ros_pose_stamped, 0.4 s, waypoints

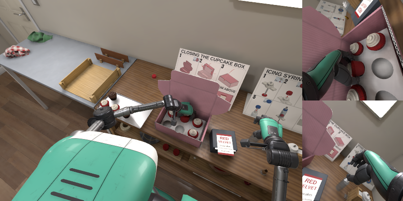R 531 -355 240, 43 7 -90, 89 14 44, 34, tips 15 23 125, 21 71 125, 4 71 125, -12 72 122, -28 74 110. L 573 -29 50, 22 12 -97, -48 87 0, 54, tips 15 -13 124, 24 -81 125, 6 -82 125, -10 -40 66, -22 -39 59. Base. Camera 32 -150 913, 51 33 -79, 47 -88 -7
right_pose: {position: {x: 0.5309, y: -0.3555, z: 0.2396}, orientation: {x: 0.633, y: 0.741, z: 0.171, w: 0.144}}
right_gripper: {position: 0.0336}
right_thumb: {thumb_x: 0.0150, thumb_y: 0.0226, thumb_z: 0.1245}
right_index: {index_x: 0.0210, index_y: 0.0711, index_z: 0.1253}
right_middle: {middle_x: 0.0041, middle_y: 0.0712, middle_z: 0.1253}
right_ring: {ring_x: -0.0124, ring_y: 0.0718, ring_z: 0.1217}
right_little: {little_x: -0.0275, little_y: 0.0741, little_z: 0.1095}
left_pose: {position: {x: 0.5732, y: -0.0289, z: 0.0498}, orientation: {x: -0.248, y: 0.961, z: 0.032, w: 0.121}}
left_gripper: {position: 0.0535}
left_thumb: {thumb_x: 0.0151, thumb_y: -0.0129, thumb_z: 0.1244}
left_index: {index_x: 0.0241, index_y: -0.0811, index_z: 0.1254}
left_middle: {middle_x: 0.0062, middle_y: -0.0817, middle_z: 0.1251}
left_ring: {ring_x: -0.0100, ring_y: -0.0403, ring_z: 0.0659}
left_little: {little_x: -0.0215, little_y: -0.0393, little_z: 0.0595}
base: {forward: 0.0000, left: 0.0000, turn_left: 0.000}

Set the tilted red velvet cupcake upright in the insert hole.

right_pose: {position: {x: 0.5307, y: -0.3555, z: 0.2397}, orientation: {x: 0.633, y: 0.741, z: 0.171, w: 0.144}}
right_gripper: {position: 0.0338}
right_thumb: {thumb_x: 0.0151, thumb_y: 0.0223, thumb_z: 0.1246}
right_index: {index_x: 0.0210, index_y: 0.0712, index_z: 0.1253}
right_middle: {middle_x: 0.0041, middle_y: 0.0711, middle_z: 0.1253}
right_ring: {ring_x: -0.0125, ring_y: 0.0717, ring_z: 0.1217}
right_little: {little_x: -0.0275, little_y: 0.0739, little_z: 0.1095}
left_pose: {position: {x: 0.5728, y: -0.0283, z: 0.0493}, orientation: {x: -0.249, y: 0.961, z: 0.032, w: 0.121}}
left_gripper: {position: 0.0389}
left_thumb: {thumb_x: 0.0150, thumb_y: -0.0179, thumb_z: 0.1245}
left_index: {index_x: 0.0230, index_y: -0.0771, index_z: 0.1254}
left_middle: {middle_x: 0.0062, middle_y: -0.0787, middle_z: 0.1252}
left_ring: {ring_x: -0.0100, ring_y: -0.0403, ring_z: 0.0618}
left_little: {little_x: -0.0205, little_y: -0.0393, little_z: 0.0565}
